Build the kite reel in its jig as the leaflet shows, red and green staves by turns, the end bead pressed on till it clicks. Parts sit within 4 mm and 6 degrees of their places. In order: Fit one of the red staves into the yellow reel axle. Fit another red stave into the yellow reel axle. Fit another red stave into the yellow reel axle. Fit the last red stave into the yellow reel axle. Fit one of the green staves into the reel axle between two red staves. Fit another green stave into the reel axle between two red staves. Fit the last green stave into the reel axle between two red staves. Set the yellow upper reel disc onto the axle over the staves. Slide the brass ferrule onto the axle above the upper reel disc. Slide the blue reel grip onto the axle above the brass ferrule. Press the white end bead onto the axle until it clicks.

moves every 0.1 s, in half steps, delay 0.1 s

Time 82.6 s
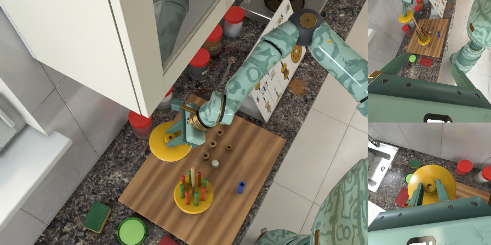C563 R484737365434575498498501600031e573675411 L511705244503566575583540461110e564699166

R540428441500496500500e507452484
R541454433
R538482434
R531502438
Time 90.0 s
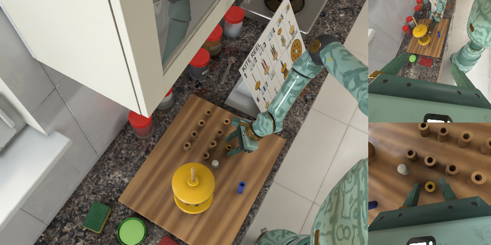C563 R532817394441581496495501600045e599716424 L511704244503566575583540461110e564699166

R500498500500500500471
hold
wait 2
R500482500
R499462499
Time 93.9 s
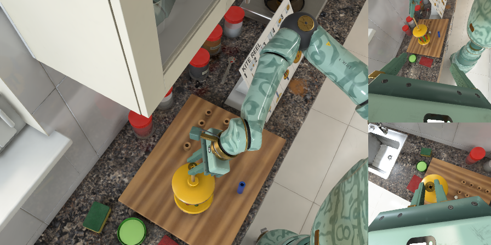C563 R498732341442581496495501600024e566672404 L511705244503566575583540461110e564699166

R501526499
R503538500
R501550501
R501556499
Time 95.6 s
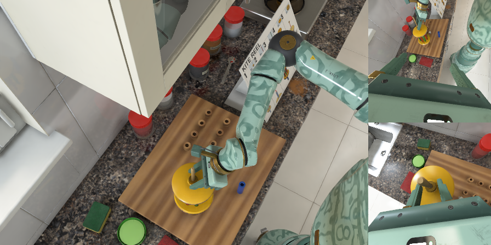C563 R498756341442581496495501600038e562687403 L511705244503566575583540461110e564699166

hold
R507484501
R516472501
R528476503
R544492507500498500500
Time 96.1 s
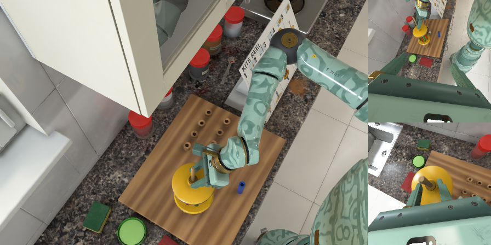C563 R500753341442581496495501600038e563685404 L511705244503566575583540461110e564699166

R565512514500496500500e528502528
R582530523500496500508
R586546530500496500500
R581558532499494499500
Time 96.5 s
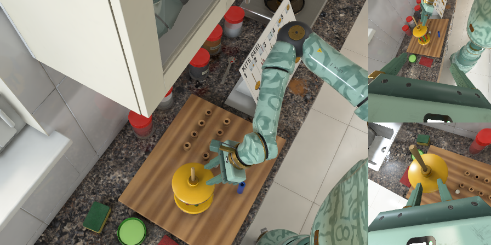C563 R513755344442581495493501600040e569686410 L511705244503566575583540461110e563700166

R574568534499494499500
R569574532499494499500
R566578527
R565578520500496500500
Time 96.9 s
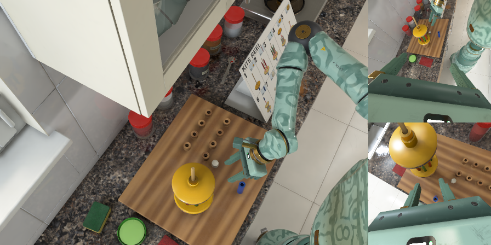C563 R528769351442581492488502599046e580696419 L511704244503566575583540461110e563700166

R561574510500496500500e541558513
R557568503500496500500e533552507
R547556496e517542500
R537546491500498500500
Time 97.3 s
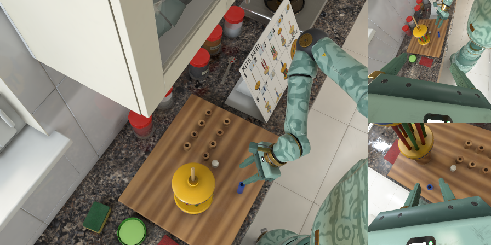C563 R541785354443581491486501599046e588708421 L511704244503566575583540461110e564699166

R523530491
R511520494
hold
R501502499
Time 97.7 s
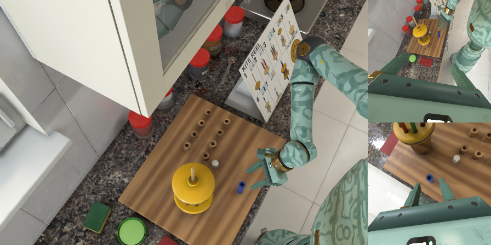C563 R547793353443581490485501599046e589714420 L511705244503566575583540461110e564699166

hold
hold
hold
R479532496501500499500
R459562493
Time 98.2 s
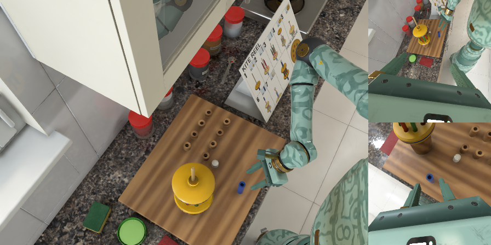C563 R546794352443581490485501599046e588714420 L511704244503566575583540461110e564699166

R459558493
R476536496
R490516499
R500504500500498500500
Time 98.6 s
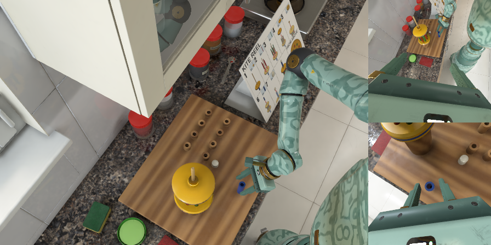C563 R539805351443582491485500599046e582719415 L510705244503566575583540461110e564699166

hold
R500500500500500500460
R500500500500500500460
R500498500500500500460
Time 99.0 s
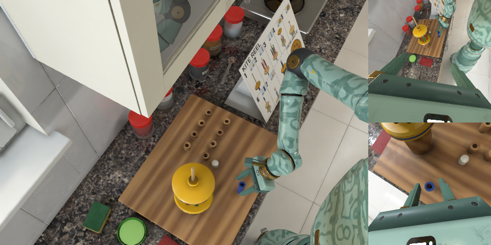C563 R539805351443582491484500599032e582719415 L511705244503566575583540461110e564699166

R501498499500500500479
hold
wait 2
R501500501
hold
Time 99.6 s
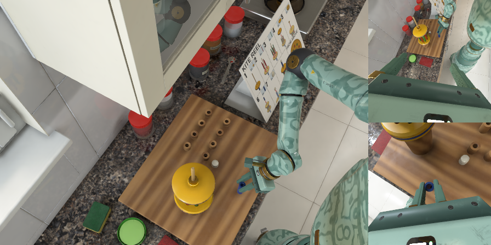C563 R539805351443582490484500599021e582719415 L511705244503566575583540461110e564699166

hold
hold
R500462500
R497424500
R490406499
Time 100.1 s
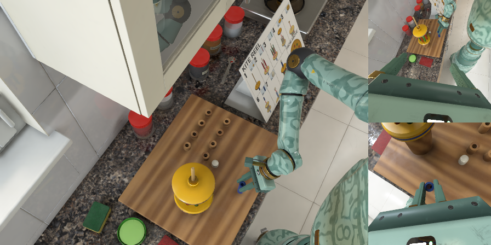C563 R539802351443582490484501599021e582718416 L511705244503566575583540461110e564699166

R480402494500498500500
R466398494e489434508
R456396493501496499500e483428503
R452396494e484428499
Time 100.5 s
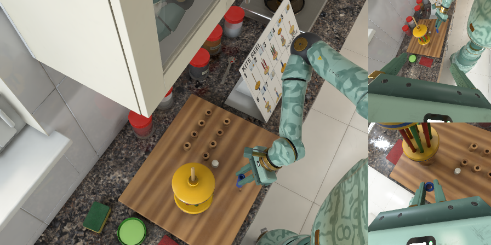C563 R535782350443582490483501599021e582706419 L511705244503566575583540461110e564699166

R450394493500496500500e490428499
R453396493e490428496
R453396493501498501500e492432492
R453396490501498501500e493432490
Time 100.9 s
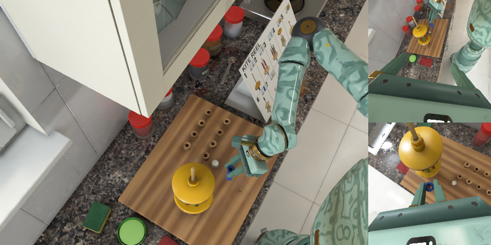C563 R525759349444582488481501598021e580690419 L511705244503566575583540461110e564699166

R453396490500496500500e494436486
R455396489
R455398486500498500500
R450404484
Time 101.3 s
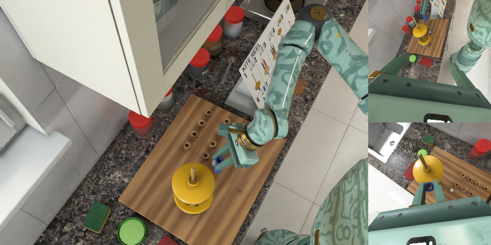C563 R515737346444582487479501598021e579677416 L511704244503566575583540461110e564699166

R448416482500498500500
R448438482
R449460483
R460482489
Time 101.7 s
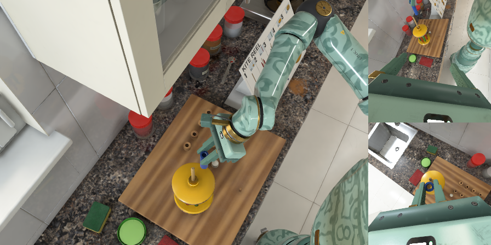C563 R505719342444582486477501597021e575668410 L511705244503566575583540461110e564699166

R473496493
R486500497
hold
hold
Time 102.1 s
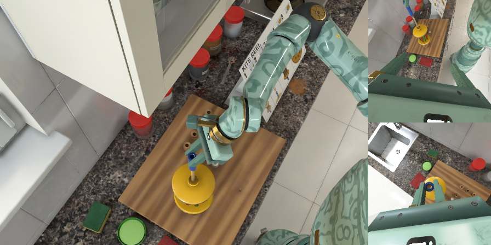C563 R498717340444582486477501597021e571667406 L511705244503566575583540461110e564699166

hold
hold
R503508500
R503514500
R503514500
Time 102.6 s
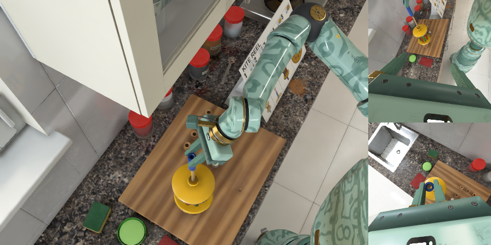C563 R498717340444582486477501597021e571667406 L511705244503566575583540461110e564699166

R503514500
R503520500
R500528500
R500546500
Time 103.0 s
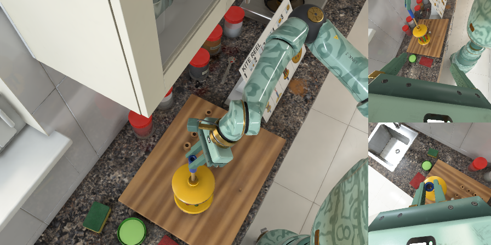C563 R498721340444582486477501597021e571669407 L511705244503566575583540461110e564699166

R501564499
R503574500e489532500
R503570500
R503550500
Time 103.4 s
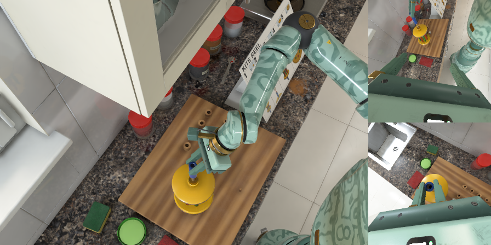C563 R498734340444582486478501597021e568675407 L511705244503566575583540461110e564699166

R501528499
hold
R503502500
hold
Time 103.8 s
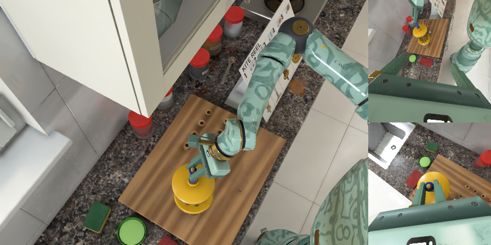C563 R498741340444582486478501597021e567679407 L511705244503566575583540461110e564699166

hold
R501500499500500500513
hold
hold
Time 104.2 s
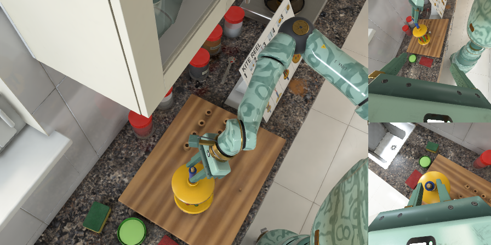C563 R498741340444582486477501597034e567679407 L511705244503566575583540461110e564699166

hold
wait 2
R506484503
R514474506
R531486508
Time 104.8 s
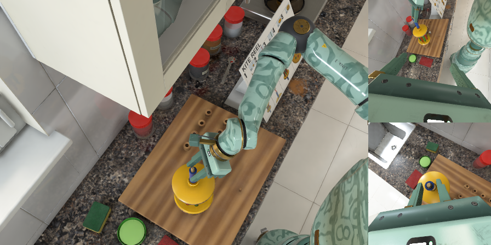C563 R499739341444582486478501597034e567679407 L511705244503566575583540461110e564699166

R547512513
R559540523500502500500
R568562531499504499516
R565576537500506500500
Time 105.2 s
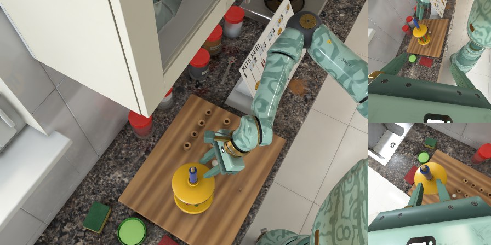C563 R509744344444582487478501598034e573680412 L511705244503566575583540461110e564699166

R558584541500508500500
R545590542500510500500
R537594545499514501500
R528598548499520501500
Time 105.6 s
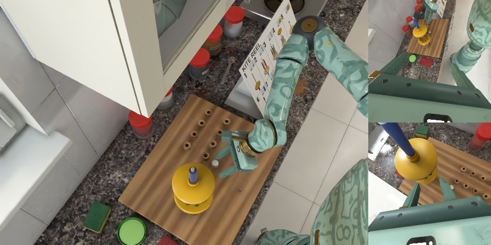C563 R520763353443581490485501599050e580691419 L511705244503566575583540461110e564699166

R521598549500524500500
R516598552501528501500
R513596552500530503500
R513592549500530503500e501548490
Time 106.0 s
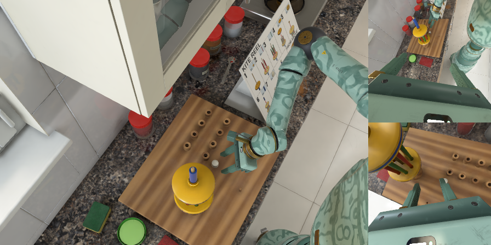C563 R524784365441581501503501600050e585704421 L511705244503566575583540461110e564699166

R511586545501530501500
R506572537500524500500
R503558528500518500500
R500540520501512501500
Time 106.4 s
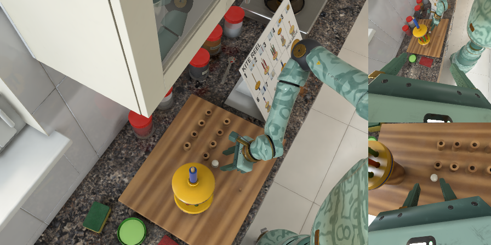C563 R526801374442581512522501597050e585714418 L511705244503566575583540461110e564699166

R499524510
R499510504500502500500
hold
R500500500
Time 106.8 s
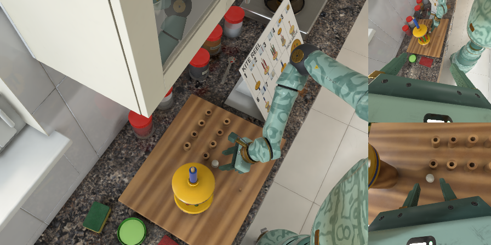C563 R526806376442580515527501596050e584717417 L511705244503566575583540461110e564699166

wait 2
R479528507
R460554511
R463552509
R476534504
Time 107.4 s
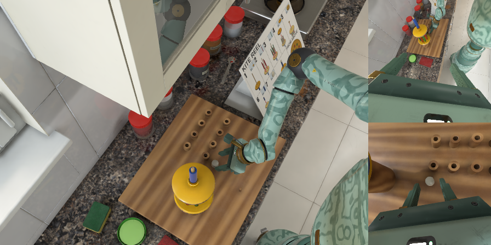C563 R521812377442580515527501596050e582720414 L511704244503566575583540461110e564699166

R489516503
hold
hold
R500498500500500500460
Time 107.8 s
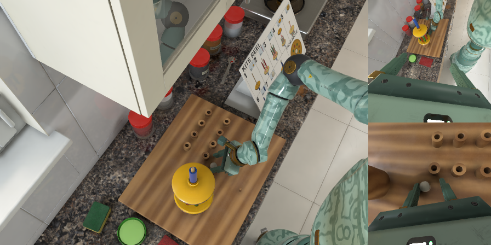C563 R518817378442580515527501596050e580722412 L511705244503566575583540461110e564699166

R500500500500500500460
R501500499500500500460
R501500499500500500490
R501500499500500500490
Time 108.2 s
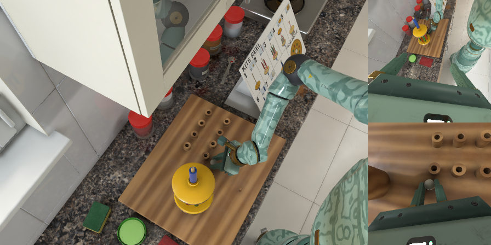C563 R518817378442580515527501596024e580722412 L511705244503566575583540461110e564699166

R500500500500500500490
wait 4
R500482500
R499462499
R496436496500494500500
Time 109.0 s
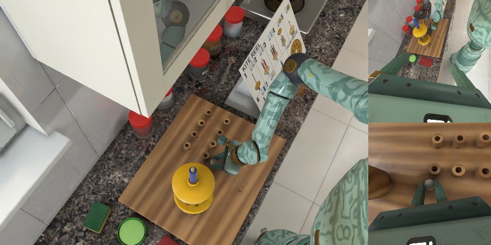C563 R518814378442580515527501596024e580722412 L511705244503566575583540461110e564699166

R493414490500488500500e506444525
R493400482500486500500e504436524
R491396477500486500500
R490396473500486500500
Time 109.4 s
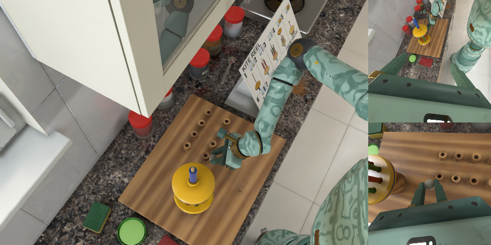C563 R517796375441580510519501598024e581711417 L511705244503566575583540461110e564699166

R490396470500488500500
R489396466501488499500
R487396465501488499500
R486398463500488500500
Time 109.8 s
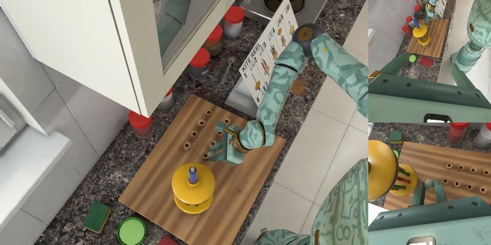C563 R514773368441580505509501600024e582700420 L511705244503566575583540461110e564699166

R484398462500490500500
R483400460500490500500
R482402459500490500500e479438479
R477404458501492499500e475434475
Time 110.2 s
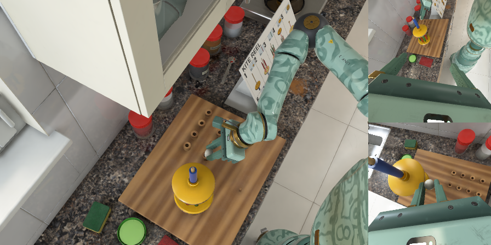C563 R511752360440580500502501600024e581689419 L511705244503566575583540461110e564699166

R472404458503494500500e475442475
R466414455500494500500e472450469
R462430453500494500500
R462454453
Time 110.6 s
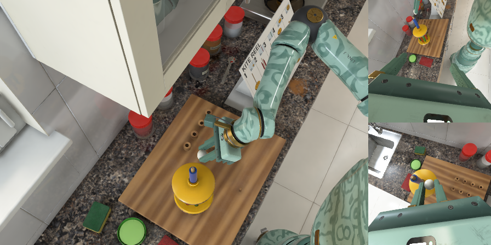C563 R505733350440580497497501600024e575676413 L511705244503566575583540461110e564699166

R466476458499498501500
R476494467499498501500
R486500477
R494502489
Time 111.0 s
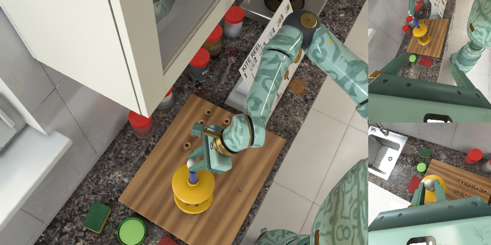C563 R499729342441580496495501600024e568672405 L511705244503566575583540461110e564699166

hold
hold
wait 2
R504502501
R506504503
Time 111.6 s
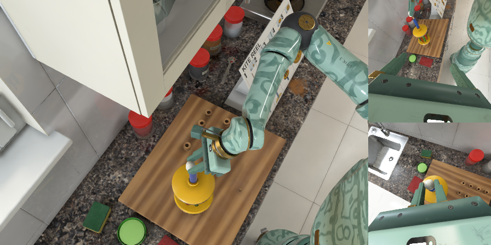C563 R498729341440580496495501600024e567672404 L511705244503566575583540461110e564699166

hold
hold
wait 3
R504504499500500497500
R507508499
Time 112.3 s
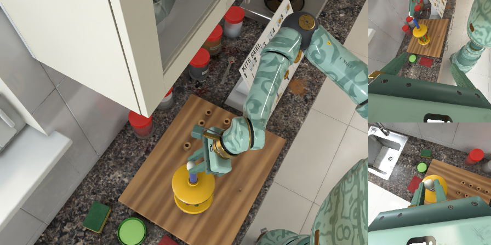C563 R499730341440580496495501600024e567673405 L511705244503566575583540461110e564699166

R504512499500500497500
R503514500
R500516500
R500516500
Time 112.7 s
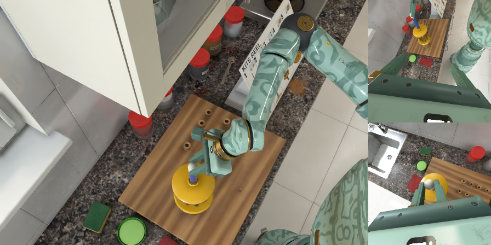C563 R500732341442581496495501600024e567674404 L511705244503566575583540461110e564699166

R500514500
R499514499
R497516500
R497520500
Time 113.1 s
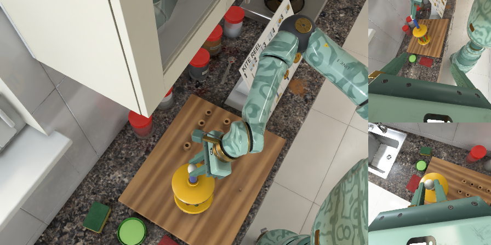C563 R499734341441581496495501600024e566675404 L511704244503566575583540461110e564699166

R497524500
R497526500
R497524500
R497524500
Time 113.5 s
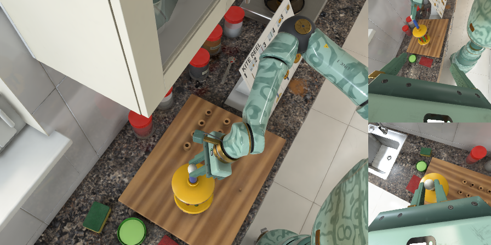C563 R499735341440580496495501600024e566676404 L511704244503566575583540461110e564699166

hold
hold
R497524500500498494500
hold
hold
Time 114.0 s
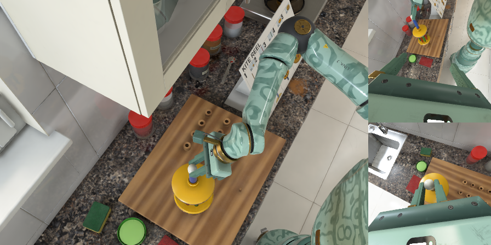C563 R499736341440580496495501600024e566676404 L511704244503566575583540461110e564699166

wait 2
R497526500
hold
R499526501
R499522499
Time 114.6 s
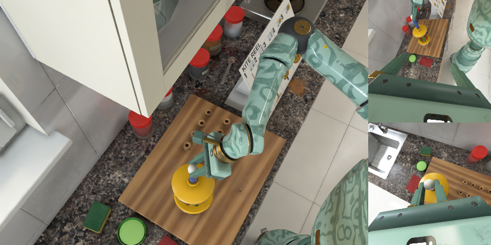C563 R499737341440580496495501600024e566677404 L511704244503566575583540461110e564699166

hold
hold
R500512500
R500502500
R500496500
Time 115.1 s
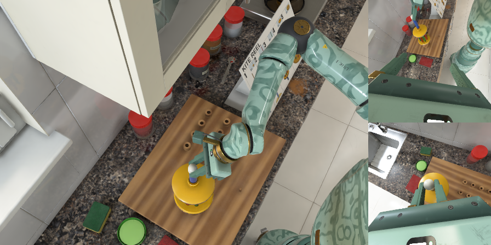C563 R499737341441581496495501600024e566677405 L511705244503566575583540461110e564699166

R501492499
R503492500
R503492500
hold
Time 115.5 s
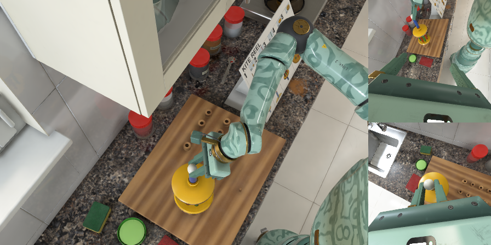C563 R499736341442581496494501600024e566676404 L511705244503566575583540461110e564699166

hold
R501500499
R503504500500500500536
R503504500
hold
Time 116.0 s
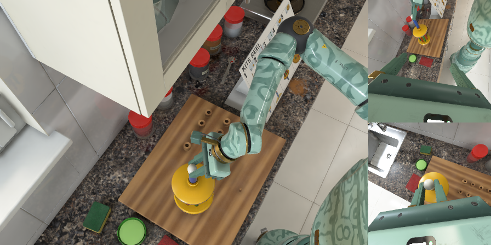C563 R499736341442581496494501600035e566676404 L511705244503566575583540461110e564699166

hold
R504500501500500500540
R521488501500500500540
R541472504500500500520
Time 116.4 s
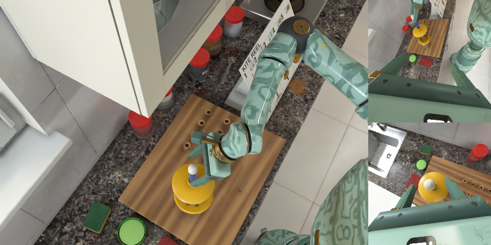C563 R499737341442581496494501600090e566676405 L511705244503566575583540461110e564699166

R564458504
R579450506
R581450507
R574454506
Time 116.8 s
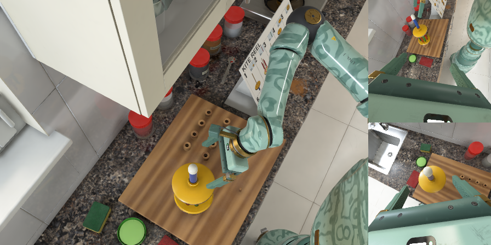C563 R512729342442581495494502600110e572671409 L511705244503566575583540461110e564699166

R559462503
R545472503
R524484501
R507494501
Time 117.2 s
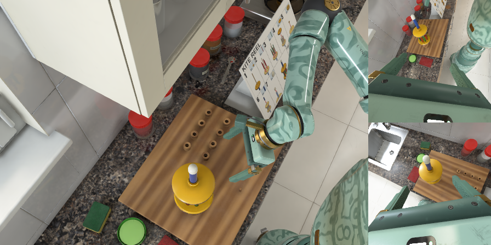C563 R525721343442581495494502600110e580666413 L511705244503566575583540461110e564699166

hold
hold
hold
hold
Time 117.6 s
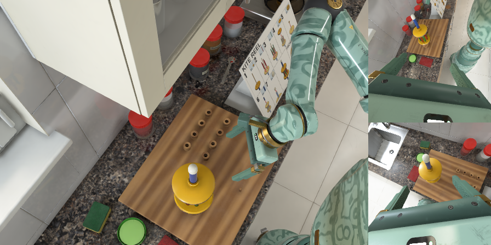C563 R525720343442582495494502600110e581665413 L511705244503566575583540461110e564699166

hold
hold
hold
hold
